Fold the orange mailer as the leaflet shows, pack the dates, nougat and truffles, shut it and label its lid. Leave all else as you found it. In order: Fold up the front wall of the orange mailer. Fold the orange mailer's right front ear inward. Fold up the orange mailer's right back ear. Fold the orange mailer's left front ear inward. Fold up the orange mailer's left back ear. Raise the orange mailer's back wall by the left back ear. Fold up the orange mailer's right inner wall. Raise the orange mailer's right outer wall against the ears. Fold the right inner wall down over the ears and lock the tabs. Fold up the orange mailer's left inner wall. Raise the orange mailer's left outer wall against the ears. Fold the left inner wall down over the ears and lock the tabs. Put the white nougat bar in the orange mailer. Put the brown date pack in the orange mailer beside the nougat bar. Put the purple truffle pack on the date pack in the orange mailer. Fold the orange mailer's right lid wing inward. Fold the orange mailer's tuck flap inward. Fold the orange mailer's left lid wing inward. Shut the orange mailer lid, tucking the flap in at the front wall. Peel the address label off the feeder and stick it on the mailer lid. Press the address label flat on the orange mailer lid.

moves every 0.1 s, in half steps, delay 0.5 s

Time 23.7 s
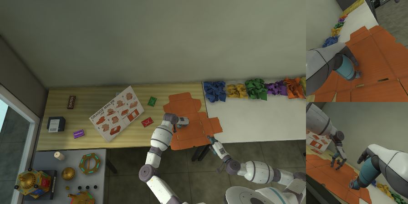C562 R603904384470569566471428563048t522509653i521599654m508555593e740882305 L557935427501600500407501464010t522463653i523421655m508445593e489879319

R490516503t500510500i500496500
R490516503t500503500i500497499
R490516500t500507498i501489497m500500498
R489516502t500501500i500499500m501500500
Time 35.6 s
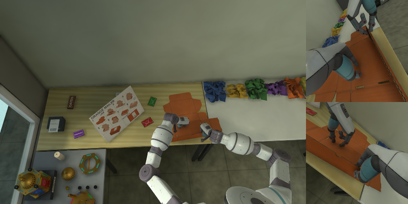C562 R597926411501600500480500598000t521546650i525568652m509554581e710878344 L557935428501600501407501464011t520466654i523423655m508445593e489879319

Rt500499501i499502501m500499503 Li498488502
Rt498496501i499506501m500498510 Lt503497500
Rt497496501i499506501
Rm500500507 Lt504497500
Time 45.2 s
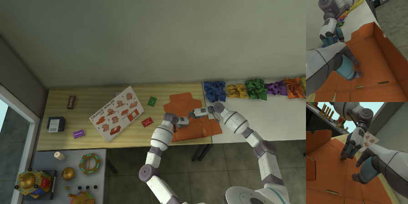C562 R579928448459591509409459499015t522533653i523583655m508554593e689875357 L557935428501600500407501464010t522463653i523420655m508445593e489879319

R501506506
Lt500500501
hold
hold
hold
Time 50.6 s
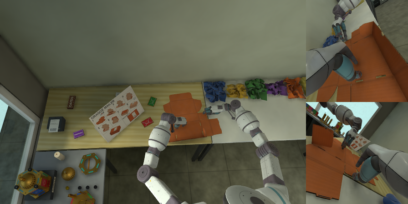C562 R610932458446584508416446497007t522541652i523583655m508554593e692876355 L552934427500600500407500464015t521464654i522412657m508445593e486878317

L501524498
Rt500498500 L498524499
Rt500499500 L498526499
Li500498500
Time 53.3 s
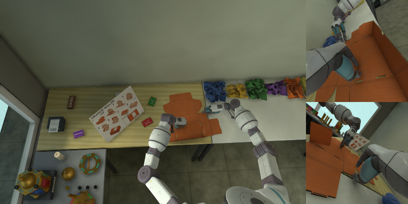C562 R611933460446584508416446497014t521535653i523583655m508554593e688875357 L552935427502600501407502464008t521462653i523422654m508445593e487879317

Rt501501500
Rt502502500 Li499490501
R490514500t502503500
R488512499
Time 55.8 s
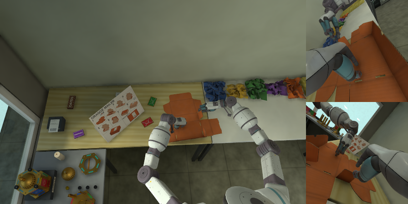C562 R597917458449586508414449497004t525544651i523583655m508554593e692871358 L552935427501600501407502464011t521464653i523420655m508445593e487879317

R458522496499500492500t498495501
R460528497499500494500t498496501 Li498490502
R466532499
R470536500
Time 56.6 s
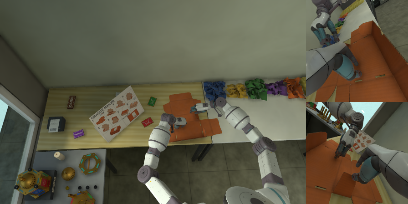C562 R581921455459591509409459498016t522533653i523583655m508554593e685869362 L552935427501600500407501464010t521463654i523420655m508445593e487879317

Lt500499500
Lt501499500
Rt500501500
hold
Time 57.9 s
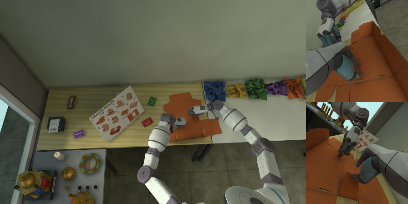C562 R580924450462592509407462498016t521533653i523583655m508554593e691870359 L552935427502600501407502464010t521463653i523421655m508445593e487879317

R485526469488500466500t500504500i500495500 L491438478502492501500t500505500i501503498e462478481
R485532474488502466500t500500499 L483424455501484498500t500508500i500501498e440480460
R486538475491502471500t500507498i501492498m500500499 L477416443501480498500t500511500i499496499e431482446
R493544480494500478500t499500500i500499500m500501500 L478420439502476497500t500511500i499492499e435484444
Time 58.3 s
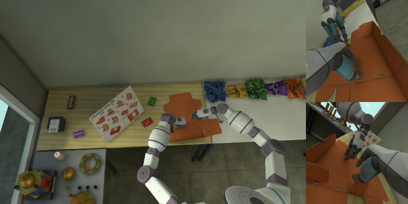C562 R586921439471595508404471499014t522534653i523582655m508554593e702866357 L552934427501600500407501464014t521463653i522412657m508445593e486878317

R497544488t500499500i500499499 L482440447502472497500t500512500i499490500
R498544496t500502499i500496499 L485468456502468497500t500510500i499491500
R501542498t500502499i500497499 L487490463502466497500i500494500
R500532500t500499501i500502501 L488496466502466497500
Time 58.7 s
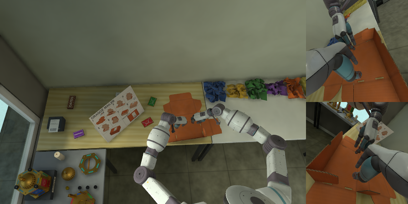C562 R584926433493600502400493502007t522538653i523577655m508554593e697859363 L550920421500600501410501457019t521469653i522413655m508445593e475874310

R500524500t500496502i499507502 L488500466505464496500
Rt499495502i499508502 L488506469505464496500
Rt499494502i499509502 L489506472505464496500
Rt499493501i498510501 L488504473504466498500
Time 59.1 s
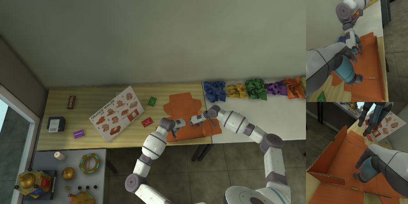C562 R584935431500600500400500502002t522541652i524573653m508555592e694861363 L546909411501600504421503439038t521482653i521402655m508445593e465873298

Ri498511502 L489504472504466498500
Rt498492502i498511502 L487502470504464498500
R503524500500500500500t498492502i498511502 L488502469504464498500
Rt498491502 L490502470504464498500
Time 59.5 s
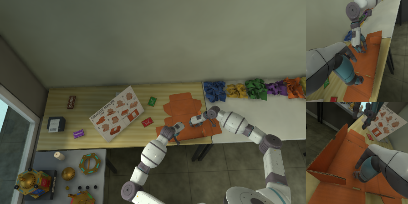C562 R584935431500600500400500502003t522541652i524573654m508555593e693861363 L543908403502600508439508421041t521484653i522400654m508445593e461876287

Ri498511502 L489504472504464498500
Rt498490502i498511502 L487504470504464498500
Rt498489502 L487506468504464498500
Ri498512503 L486512462504464498500
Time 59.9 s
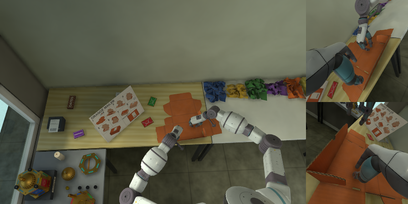C562 R583935431500600500400500502005t522540652i524576654m508555593e693861363 L541908397502599511462511408041t521484653i522400654m508445593e459880278

Rt498488502 L481526446506464499500e502522444
L475542434504468501500
Ri498512502 L479562442502476501500
Rt498490502 L484576461500486500500
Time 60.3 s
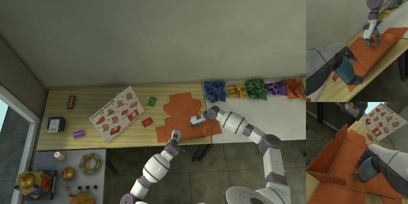C562 R583935431500600500400500502006t522540653i524578654m508555593e693861363 L538908390501599515487515402041t521484653i522400654m508445593e460885270

L493578482
Ri498512502 L497564498
Rt498492501 L500538503
L500516503
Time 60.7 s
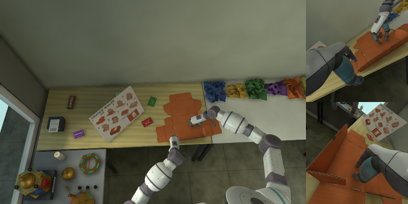C562 R584935431499600500400499502010t521536653i523578655m508555593e693861363 L534914378498598519511519402041t521484653i522400654m508445593e461889257

Ri498510501
hold
Rt499493501
hold
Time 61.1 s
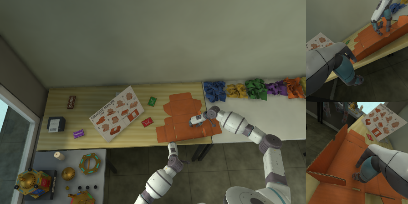C562 R583935431500600500400500502012t521536654i523580655m508555593e693861363 L532927374498598518515519403041t521484653i522400654m508445593e462892251

Rt499494501i499508501 L500504507
hold
L500504507
Rt500499500i500501500
Rt501506499i501495499m500499498
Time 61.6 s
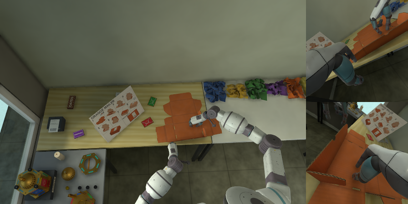C562 R583935431500600500400500502012t521535653i523581655m508555593e693861363 L532928374497598518515519403041t521484653i522400654m508445593e463892251

Rt501510498i501490498m500499496
Rt501516496i502485496 L502502511
Rt501515496m500500496 L502504531e506504522
Rt500498501i499507502m500500503 L500504550503500500500e512508534
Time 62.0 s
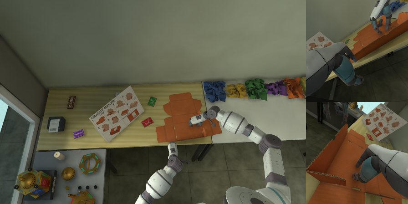C562 R583935431500600500400500502012t521535653i523581655m508555593e693861363 L532929374497598518515518403041t521484653i522400654m508445593e463893251

Rt499492502m500500503 L499500559e516510542
Rt499490503 L505494556e519510544
Rt499490502i498510502m500501502 L512488554i500499500
Rt499491502i498510502 L522488551
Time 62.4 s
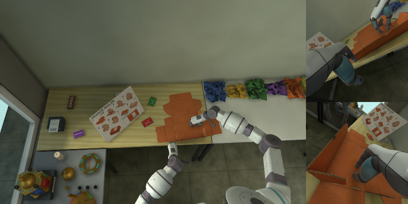C562 R584935431501600500400501502000t522541652i525570652m508554589e693861363 L533929376497598518515519403041t521484653i522400654m508445593e464893253

Rt499490502i498510502 L525494536i500498500
Ri498510503 L516498519i500498500
Rt499489503i498511503 Li500498500
Ri498512503 L499502502500500500500
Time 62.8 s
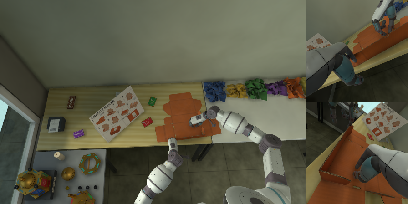C562 R583935431501600500400501502002t522541652i524573653m508554591e693861363 L533928386498598519515520403041t521484653i522401654m508445593e467895262

Rt499489502 Li500498500
Rt499488502i498512502
R500504503i498513502
Rt499488502
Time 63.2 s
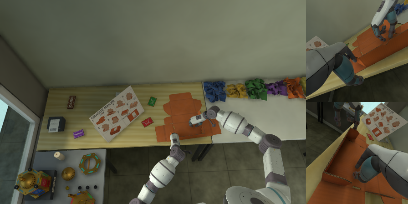C562 R583935431500600500400500502005t522540652i524575654m508555593e693861363 L537926392498598519515520403041t521484653i521401654m508445593e471897267

Li500498501
Rt500503499
R500506500t501505499i500503500
Rt501507499i500501500 Li501500500
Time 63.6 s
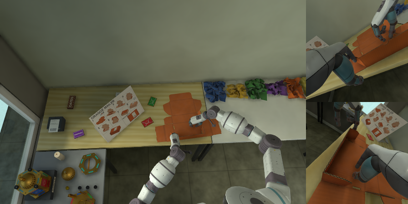C562 R583935431500600500400500502008t521538653i523578655m508555593e693861363 L537926392498598520515520403041t521484653i521400654m508445593e471897267

Rt501505499i499500500
R501516498t500504499i500499500 L508502506502500501500
R505526496i500498500 L519500514503500502500
R508530496i500498500 L536498519
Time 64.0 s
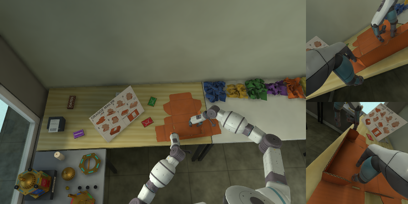C562 R583935431500600500400500502020t521530654i522586656m508555593e693861363 L537926392498598520515520403042t521484653i521398655m508445593e471897267

Ri500497500 L547498520t500499500i500500499
L546500519t500495500i500504499
Ri501495499 L536502515497500500500i500507500
Ri501494499 L522504514496500499500t500495500i500505500
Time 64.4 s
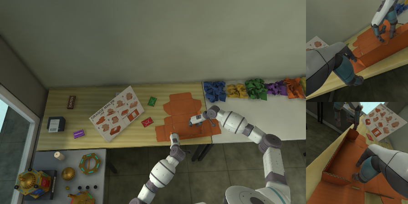C562 R583935432499600500400499502013t522536653i522584656m508555593e693862363 L538926393497598521516521403042t521484653i521399655m508445593e472898268

Rt500499501i501493499 L512504514493500500500t500496500i500499500
Ri501492499 L506502515491502498500
Ri501491498 L505500516491502498500t500497500
L504502515491500498500t500497500e502492524
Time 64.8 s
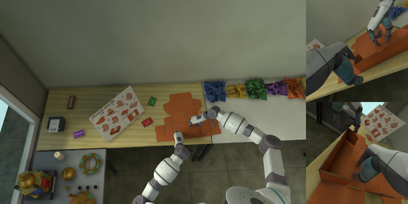C562 R583935431498600500400498502012t521537653i522584656m508555593e693862363 L546925396497598521515521404038t521482653i521401654m508445593e479902274

Ri501490498 L506502515491500498500t501500500i501503500
Rt501497501i501495499 L506502515491500498500t501492499i502511499m500500498
R504528498500500500500t501496501 L508504513491500498500t502482496i503522497m500501496
Rt501496501i500498500 L510504513490500497500t502473493i504528494
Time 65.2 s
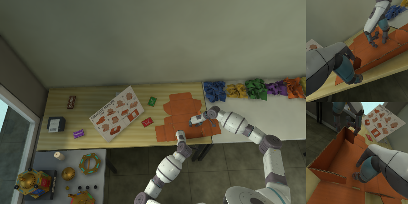C562 R583935431498600500400498502012t521537653i522584656m508555593e693862363 L549925398497599516515516402034t521477653i521402654m508445593e481902278

R505528496t501495501 L512504511488500499500t502477494i503521495m500500496
Ri500501500 L512504511488500499500t502477494i502517495m500500496
Rt501494501 L513502510491500498500t502483496i501511498m500500496
Ri499503500 L512502507494500498500i502511498m500500496
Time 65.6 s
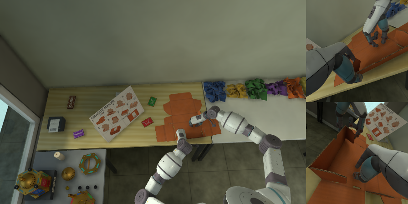C562 R583935431500600500400500502006t521539653i524576654m508555593e693861363 L550926400498599510515510402026t522473653i522408654m508445591e483901283

Ri499504501 L514504505496500499500t505482494i502513496m500500496
Rt502494501i499505501 L515506504496500499500t506481494i502515495m500500496
Rt503494502i499506502 L516508502t506483495i502513496m500500497
Rt503494502 L515508504497502500500t506487496i501510497m500499497
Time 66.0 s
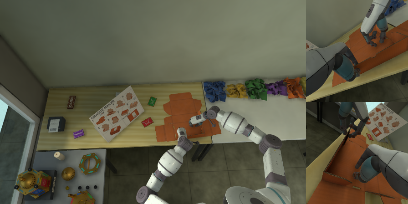C562 R583935431500600501400500502006t521539653i524575654m508555593e693861363 L552926401500600502516502401000t521454649i525430650m509446586e485900288

Ri499507502 Lt507491498i501507498
Ri499508502 Lt507496500i500502500m500499498
Rt504494502i499509502 Lt506499501i499498501m500499499
Ri498510502 Lt503501501i499497501
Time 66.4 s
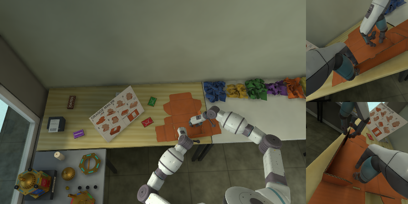C562 R584935431501600501400501502007t520537652i524575654m508555593e693861363 L553926401500600499516499401000t519453650i525429652m509446581e486900289

Ri498510502 Lt500500501i499499501m500500501
Rt504493502i498511502 Lt499501501i500499501m500501503
Lm500501504
Rt505492502i498511502 L499504502t499500500m500501505
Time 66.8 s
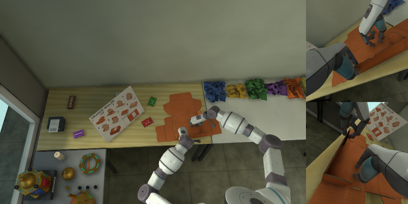C562 R584935431501600501400501502008t520537653i524575654m508555593e693861363 L554926401500600499515499401000t523454651i524428653m509445578e487900290

L496506502m500500505
Ri498511502 Lm500500505
Rt505492501 L498504503m500500504
Lt499500500i499500500m500500504
